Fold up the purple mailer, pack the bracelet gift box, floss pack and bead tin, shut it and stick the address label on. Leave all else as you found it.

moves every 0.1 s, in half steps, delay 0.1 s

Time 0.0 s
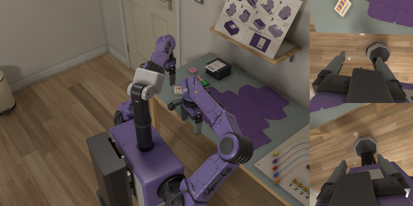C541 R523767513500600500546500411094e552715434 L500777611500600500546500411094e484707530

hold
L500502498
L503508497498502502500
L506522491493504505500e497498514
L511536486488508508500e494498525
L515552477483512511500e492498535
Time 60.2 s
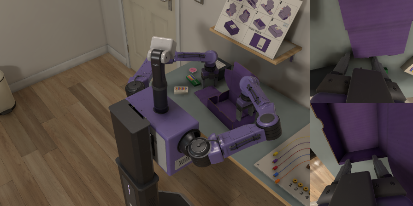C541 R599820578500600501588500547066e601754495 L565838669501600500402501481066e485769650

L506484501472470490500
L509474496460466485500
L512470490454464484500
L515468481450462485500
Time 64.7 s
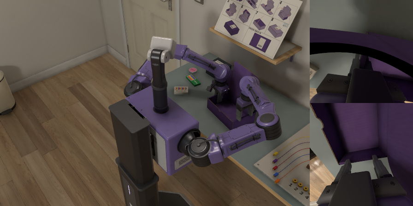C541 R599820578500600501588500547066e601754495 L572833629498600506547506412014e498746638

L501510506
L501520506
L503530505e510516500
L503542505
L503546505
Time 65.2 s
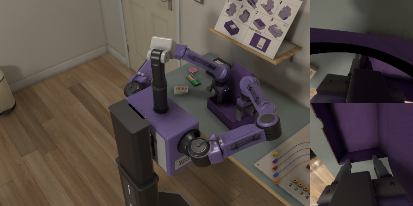C541 R599819578500600501588500547066e601754495 L572833629498600506547506412014e498746638

L501544504
L501536504
L499522504
L499516504
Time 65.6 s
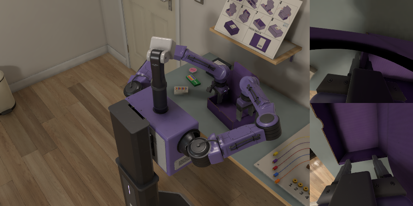C541 R599819578500600501588500547065e601754495 L573835629499600506547506412015e498747639

hold
hold
L502514502501500504540
L502506502497504503540
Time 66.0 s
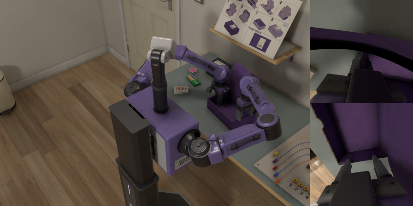C541 R599820578500600501588500547065e601754495 L573835629499600506547506412014e498747639

L502488502495522503540
L504458501496546501522
L504438501496570501500e475496513
L504428501494582501500e474500515
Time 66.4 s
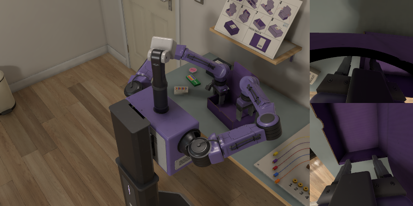C541 R599820578500600501588500547065e601754495 L572832629499600503535503407059e496747640

L503434503496586501500e479504514
L504446501496588501500e483504511
L504462501498588502500e492510508
L506474501500590502500e496514507
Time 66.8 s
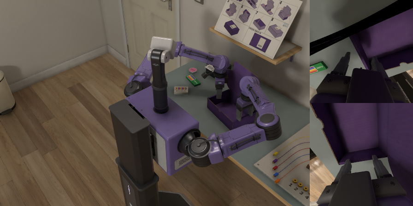C541 R599820578500600501588500547065e601754495 L572819629501600501482501402066e492747642

L506490501500590500500e498520508
L506504501500588500500e500524508
L504514501500580502500
L504520501500570502500
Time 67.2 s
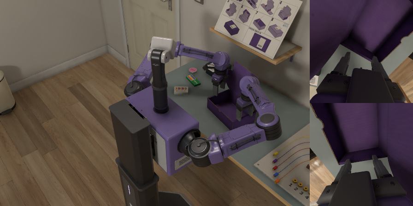C541 R599820578500600501588500547065e601754495 L573816629501600500432501427066e491750644

L503524503500546500500
L503528503
L503532503
L506530501e501518504
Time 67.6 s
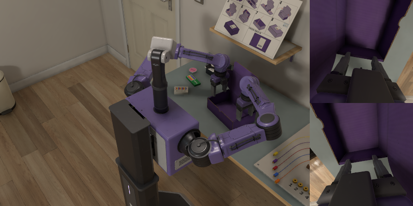C541 R599820578500600501588500547065e601754495 L572819629501600500412501453066e491754645

L504530501
L503530503
hold
hold
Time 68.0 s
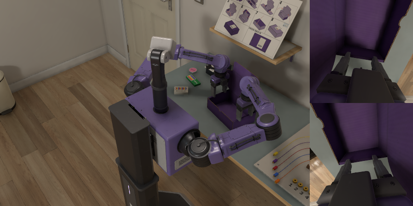C541 R599820578500600501588500547065e601754495 L573820628501600500412500453066e491755645

R505488497498506502478 L492496510500492500510
R508446490502514502500 L475470521500484500500
R519400471507538508500e493450449 L437466543502464500500
R523370454514560511500e493446423 L401474560502446498500
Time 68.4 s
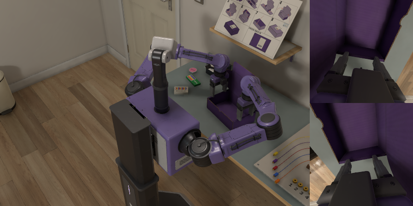C541 R600817578499600500590501544066e600752494 L571819630500600499413499450076e489754646

R535366444517566516500e490454414 L377496567500436498500
R551376454519552516500e491468422 L373508572498432500500
R576406482522506511500e499494459 L374516577498432502500
R590436510524462503500e508518500 L374516579500430502500
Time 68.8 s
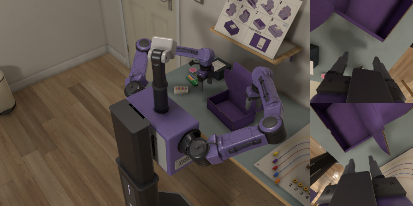C541 R606793569493599513599505510043e598744479 L551816642502600500437501422076e468752651

R589462526521436497500e512528531 L374518579500432502500
R575478529518436494500e510528545 L379522574500434502500
R549490521512456492500 L405546557500448502500
L436566537499466504500
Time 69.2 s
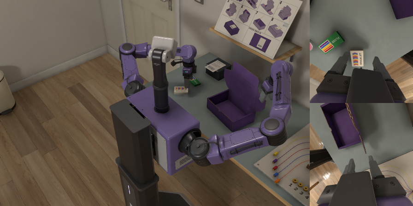C541 R621784572487597523592503539043e600747482 L529819656502600500475501403076e444759651

L467556517499482504500
R502502500
L498506502
hold
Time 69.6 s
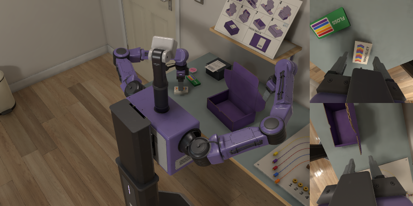C541 R624783573487596524588500547043e600748483 L521828661500600500491500400076e438764650

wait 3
R498500498 L498498498
R497498497 L497498497
hold
hold
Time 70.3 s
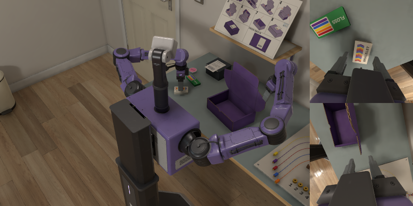C541 R624783573487596524588500547043e600748483 L520828660500600500491500400076e437764649

hold
L502524498500498500500
L505546497
L503558497500498500500
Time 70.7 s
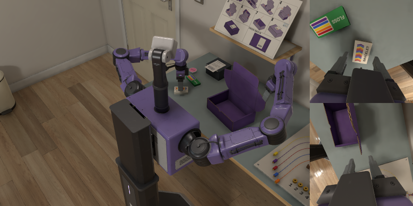C541 R623783573487596524588500547043e600748483 L520828660500600500491500400076e437764649

L502550498
L500530500
hold
hold
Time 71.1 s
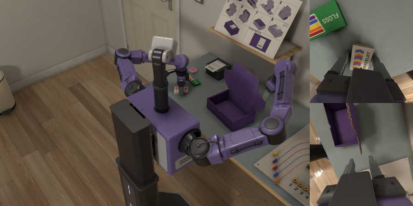C541 R624783573487596524588500547043e600748483 L521837660500600500492500400076e439765650

hold
hold
L500500500500500500470
hold
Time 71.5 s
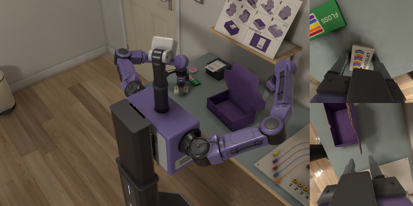C541 R624783573487596524588500547043e600748483 L521838660500600500492500400076e439765650

hold
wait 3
L500494500500500500490
L500460500
L501420496500498500500
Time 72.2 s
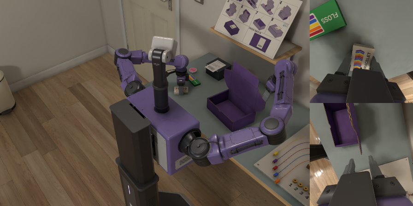C541 R623783573487596524588500547043e600748483 L521838660500600500492500400054e439765650

L510388482500492500500e497484497
L521382460500484500500
L540410423500472500500
L556446394500460502500
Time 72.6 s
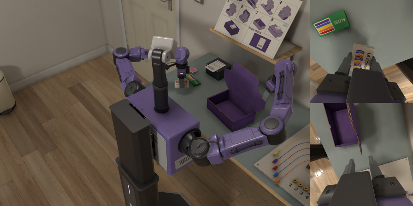C541 R623783573487596524588500547043e600748483 L522821657501600500497500400054e438762650

L567476374500452502500
L572490369498450500500
L582494373498452498500e604438492
L593496385498456498500e620442484
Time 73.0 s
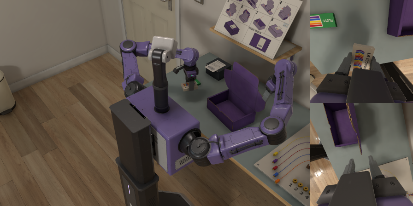C541 R624783573487596524588500547043e600748483 L533813636500600501524501403054e451751650

L614498411498466500500e637452473
L633498437498476500500e641466464
L645500465e641486457
L647502483499494496500e631504455
